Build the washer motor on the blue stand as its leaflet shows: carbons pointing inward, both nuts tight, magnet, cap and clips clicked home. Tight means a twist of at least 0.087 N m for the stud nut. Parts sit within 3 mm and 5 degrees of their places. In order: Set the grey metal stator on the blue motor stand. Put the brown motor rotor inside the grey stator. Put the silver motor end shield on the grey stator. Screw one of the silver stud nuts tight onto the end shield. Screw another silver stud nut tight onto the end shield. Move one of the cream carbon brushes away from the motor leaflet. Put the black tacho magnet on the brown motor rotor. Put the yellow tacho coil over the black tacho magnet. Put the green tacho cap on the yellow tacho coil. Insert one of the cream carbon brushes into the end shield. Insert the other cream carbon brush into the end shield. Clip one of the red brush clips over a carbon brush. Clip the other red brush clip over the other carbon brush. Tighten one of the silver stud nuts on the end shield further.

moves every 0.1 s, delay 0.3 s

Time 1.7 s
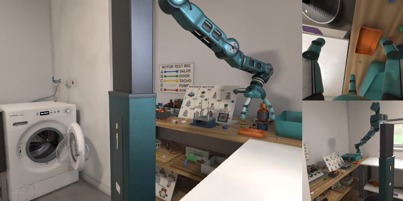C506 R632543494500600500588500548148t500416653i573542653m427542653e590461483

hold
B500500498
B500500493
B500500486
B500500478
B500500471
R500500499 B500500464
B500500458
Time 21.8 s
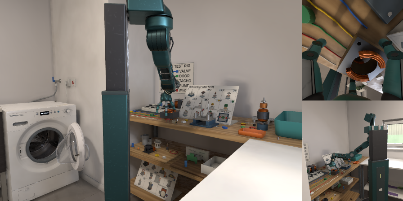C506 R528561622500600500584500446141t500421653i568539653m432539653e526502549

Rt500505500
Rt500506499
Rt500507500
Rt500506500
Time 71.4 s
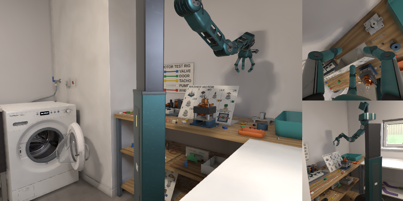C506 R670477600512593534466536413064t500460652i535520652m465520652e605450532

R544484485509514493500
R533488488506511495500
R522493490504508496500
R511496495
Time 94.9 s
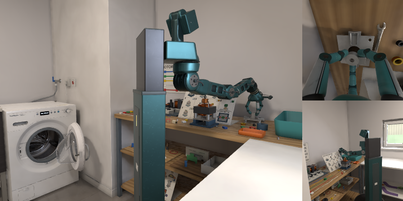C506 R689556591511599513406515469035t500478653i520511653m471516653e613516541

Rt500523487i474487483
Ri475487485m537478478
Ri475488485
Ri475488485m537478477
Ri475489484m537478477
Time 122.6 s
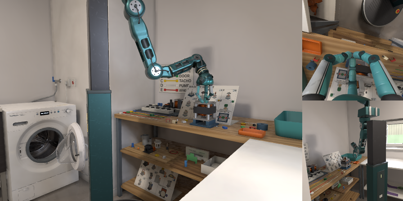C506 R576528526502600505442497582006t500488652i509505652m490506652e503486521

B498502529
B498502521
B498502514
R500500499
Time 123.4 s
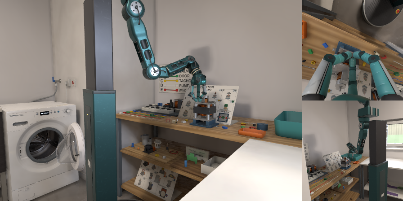C506 R572528543501600505430497572006t500488652i509505652m490506652e500486528

R513493506499503501500
R515492507499503501500
R514492506499503500500
R513491505499503500500
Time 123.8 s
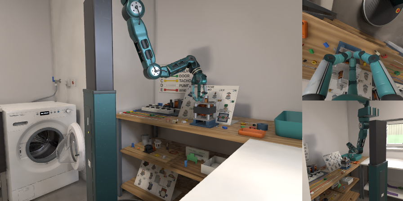C506 R574527544501600505432497573006t500488652i509505652m490506652e501486529

R513490506499503500500
R514489507499504500500
R514489507499504500500
R514488506499504501500
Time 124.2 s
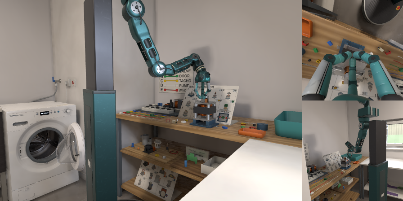C506 R579523547501600503435498576006t500488652i509505652m490506652e508482532

R513488506499503501500
R512489505499503500500
R511490505499503500500
R509491505499503500500
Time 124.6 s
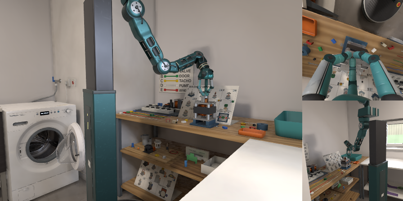C506 R585518549500600502439499579006t500488652i509505652m490506652e515478536

R507493504
R506499503500502500500
R506505502
R504513502
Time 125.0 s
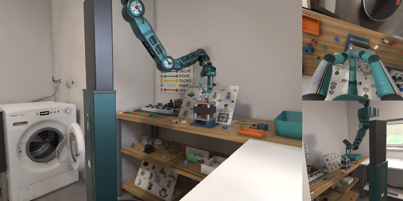C506 R589515551500600500442500582006t500488652i509505652m490506652e521474539

R502519501
R500522501
R499520500
R499513500
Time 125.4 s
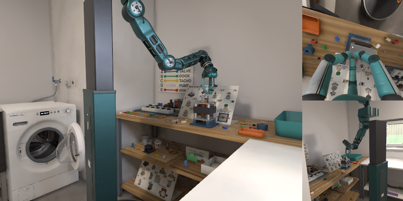C506 R591518552500600500444500583006t500488652i509505652m490506652e523472540

hold
hold
hold
hold
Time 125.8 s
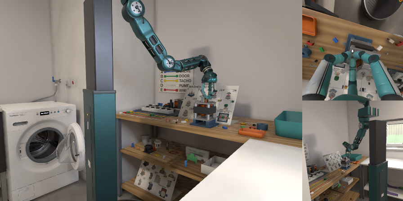C506 R591525552500600500444499583006t500488652i509505652m490506652e522473539

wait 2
R500502500
R499504501
R499505501
R499505501
R499504500
R500504500
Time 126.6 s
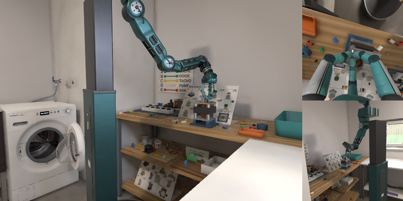C506 R591525552500600500444500583006t500488652i509505652m490506652e521473539

R500504500
R500504500
R500504500
R500504500
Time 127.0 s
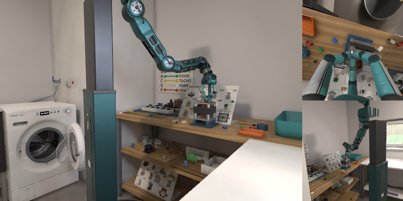C506 R591527553500600500444500583006t500488652i509505652m490506652e521473539

R500504500
R500504500500502500500
R500503500500509500500
R500501500500517500500
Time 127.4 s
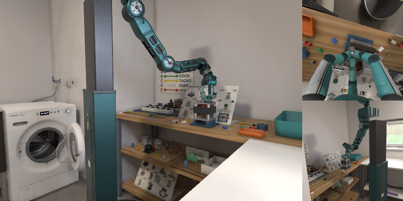C506 R591529553500600500444500583006t500488652i509505652m490506652e521473539

R500500500500521500500
R500500500499521500500
R500500500499513500500
hold
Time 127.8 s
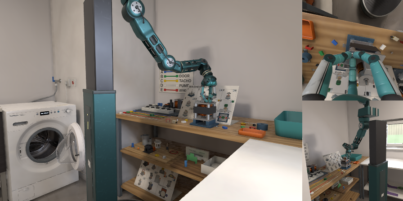C506 R591530553500600501454500589006t500488652i509505652m490506652e523472540

hold
Rt500504498i495496498m505497498
Rt500501499i498499499m502499499
Rt500499500i501500500m499500500
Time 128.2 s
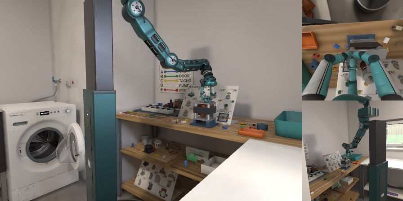C506 R591530553500600500472500596006t500488652i509505652m490506652e526469542

Rt500499500i501501500
Rt500498500i501501500m499501500
Rt500499500
hold
R505501501t500501500
R509501502
R509500506
R505499510501501500500
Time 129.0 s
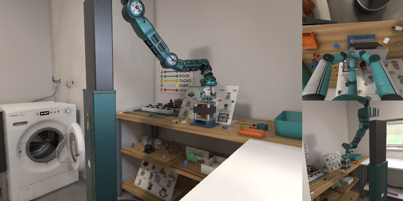C506 R591530553500600500472500596010t500486652i511506653m488507653e526469542

R499499510i496498498
R492500506500500500500
R488501502
R485501499m498501500
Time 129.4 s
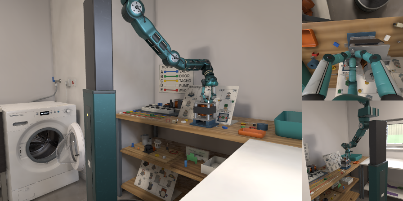C506 R593530555500600500473500596010t500487652i512507653m490506652e529465544

R483502495
R483501492t500507497
R489500491t500509496m501500500
R498500490t500508496
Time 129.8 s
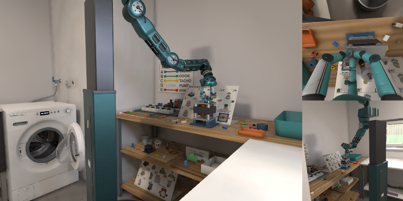C506 R591530555501600500472500596014t500480655i511506652m488507652e527468544

R506501489t500501500i502501500m500500501
R510501489t500498501m501500500
R514500489
R515501489m503498498
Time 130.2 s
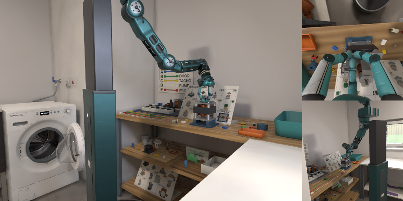C506 R587530552500600500472500596009t500489650i511506652m487507653e523472541

R513501496m506497497
R510499504
R506499512m501500500
R504499516
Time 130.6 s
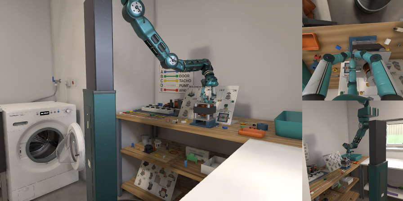C506 R592531549500600500472500596012t500487652i512507652m487508653e526469540

R502499518i496498499
R501499517m499500500
R495501511i492495497
R491501505i496498498
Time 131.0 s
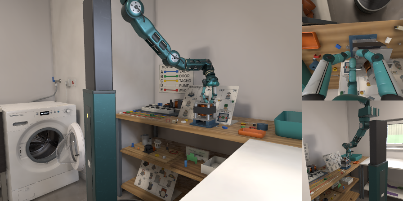C506 R594530552499600500472500596016t500487652i518511654m488507652e530466542

R487500501i499500499
R485500498m497502501
R482501494i502501501m499501501
R481502490
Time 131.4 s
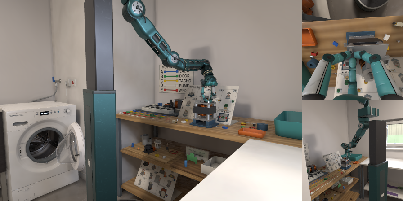C506 R593530556501600500472500596010t500485652i510506652m489506651e528466544

R484501488t500506498
R495499489t500507498
R504500489t500502499
R510502490t500499500m502499499
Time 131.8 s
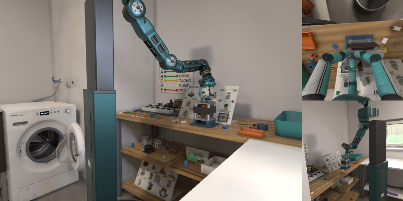C506 R588530554500600500472500596014t500483653i512507652m487507653e524471542

R514501490m504498498
R514500491m507496497
R512500497m507496496
R509499505m504498498
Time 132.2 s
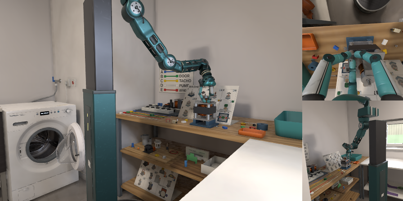C506 R589530551500600500472500596015t500487652i512507652m482510655e524471540

R506499511m500500501
R505499515m499501501
R503500517
R501500517i493496497
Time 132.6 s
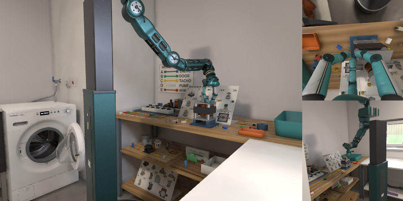C506 R593530549499600500472500596012t500486652i514508653m489506651e529467541

R495500510
R490500505
R487500501m497501501
R485500498i501500500m498501501
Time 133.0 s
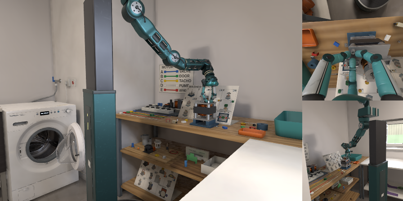C506 R594530556500600500472500596011t500486652i513508653m490506651e530465544

R483502494t500503499
R485501493t500508498
R491500492t500509497i501501501
R499500489t500507498
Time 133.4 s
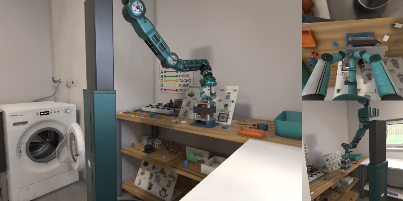C506 R591530555501600500472500596016t500479654i511506652m488507652e526468543

R505501488t500501500
R510500489t500498501
R513500490m503498499
R513500492t500498500
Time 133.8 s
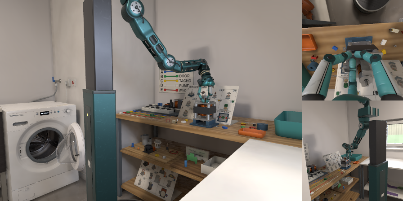C506 R587530552500600500472500596011t500489652i513507653m486508653e523472541

R511500497m507496497
R510499504
R507499511m501500500
R505499515
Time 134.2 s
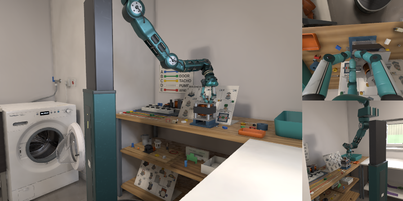C506 R592530549500600500472500596013t500486652i513507653m486508653e526470540

R503500517i496498498
R500500515i493496496
R495500510i492495496m499500500
R490500506i496498498
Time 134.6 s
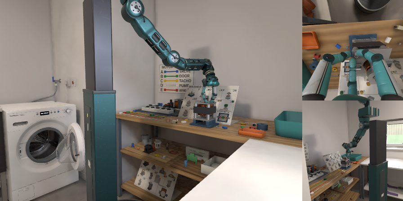C506 R594530552499600500472500596016t500486652i518511655m488507652e530466542

R487500502i500500501
R485501499
R484502495
R485501493t500508497
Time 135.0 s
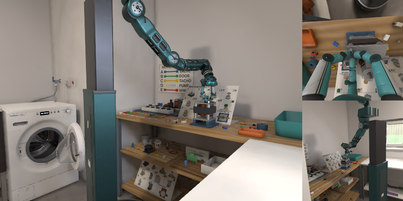C506 R593530556501600500472500596012t500483653i511506651m488507652e528466544

R492500491t500509497
R499500490t500506498
R507500491t500501500
R511500494t500498501
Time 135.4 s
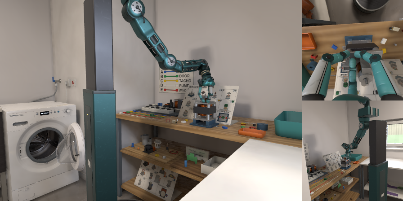C506 R587530554500600500472500596012t500485652i512507653m488507652e524471542

R512500498
R508500502m504498499
R503500503t500499500m504498498
R500499504
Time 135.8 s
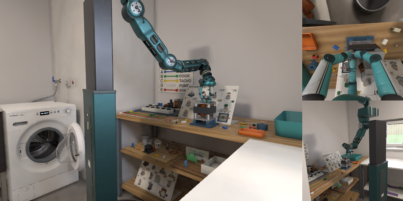C506 R590530552500600500472500596014t500487652i512507653m484509654e524471541

Rm501500500
hold
hold
hold
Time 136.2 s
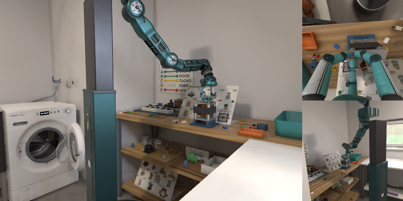C506 R591530553500600500472500596012t500486652i512507653m488507652e526469542

hold
hold
R500500500
hold
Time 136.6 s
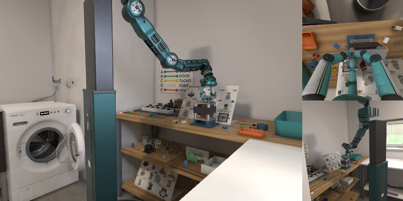C506 R591530553500600500472500596012t500485653i512507653m488507653e526469542

hold
R505500500
R509500501
R508500505
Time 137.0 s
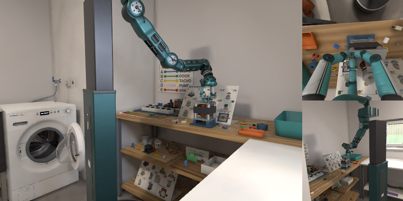C506 R591530553500600500472500596012t500485652i512507653m488507653e526469542

R504500509
R498500510i497498498
R492500507m499500500
R488501502
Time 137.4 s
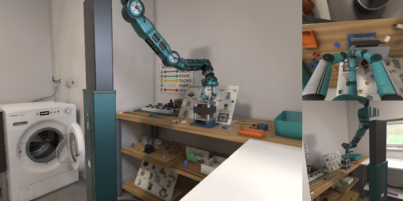C506 R593530554500600500472500596014t500485652i515508654m488507653e529466543

R485501498
R483501494t500504499i501500501
R484502492t500507498
R491500491t500509497
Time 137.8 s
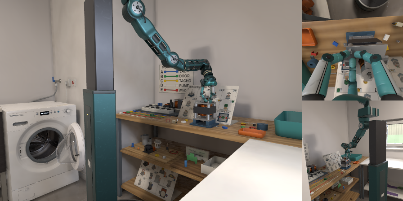C506 R592530556501600500472500596014t500482654i512507652m488507652e527467544

R498500489t500506497
R505501489t500501499
R510501489t500498500
R513500489t500497501m503498499
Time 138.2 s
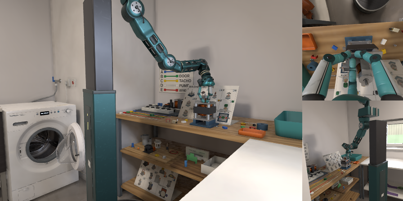C506 R587530553500600500472500596012t500487652i513507653m487508653e523471541

R513500491500501500500
R511500498m507496497
R509499506m503498498
R506499512m500500499
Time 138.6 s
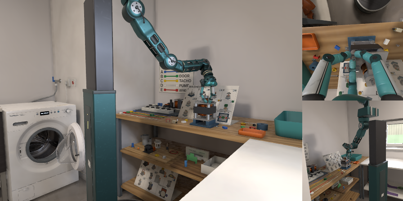C506 R591530550500600500472500596015t500486652i513507653m484509654e525470540

R505499515i498499499m499501501
R503500516m499501501
R501501514i493496496
R496501510i493496496
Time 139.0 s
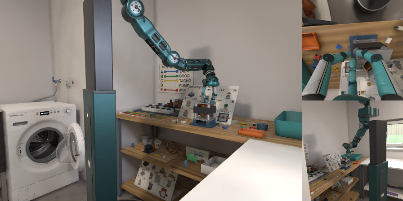C506 R593530551499600500473500596015t500485652i517510655m488507652e529467541

R490500506i496498498
R487500502i500500501m497502501
R485501499
R484501495t500505498
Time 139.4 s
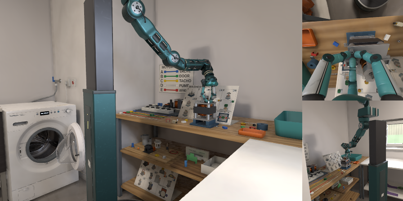C506 R593530556500600500473500596010t500485652i511507651m490506651e529465544

R485501493t500508497
R492500491t500509497
R499500489t500507498m501500500
R506500488t500501500
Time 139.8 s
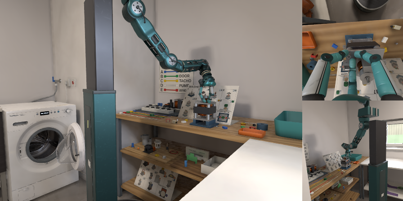C506 R589530554500600500472500596016t500481654i512507653m487508652e525470543

R509501489t500498501
R512501490
R512500492m507496498
R512500497m507496497
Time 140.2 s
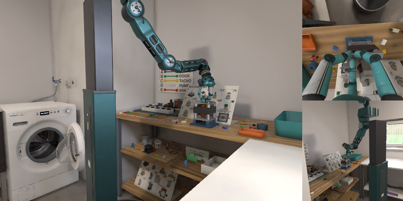C506 R588530552500600501472499596014t500488652i512507653m483510654e523472540

R510500504
R507499511m500500499
R505499515
R503500517i497498498m498501501
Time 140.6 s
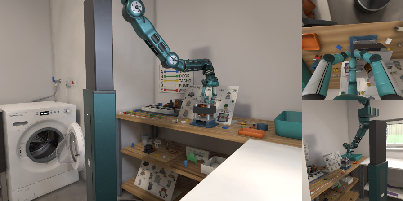C506 R593530549500600500473500596012t500486652i513507653m488507652e527469540

R501500517i494496497
R496500512i493496496
R490500506i496498498
R487501501i499500500
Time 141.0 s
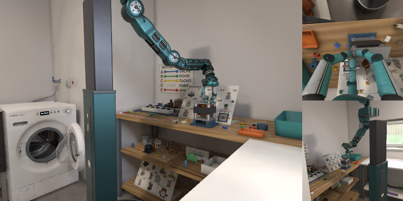C506 R594530554500600500472500596015t500486652i517510654m488507652e530465543

R484501498
R483501495i501501501
R485501493t500507497
R493500492t500508496
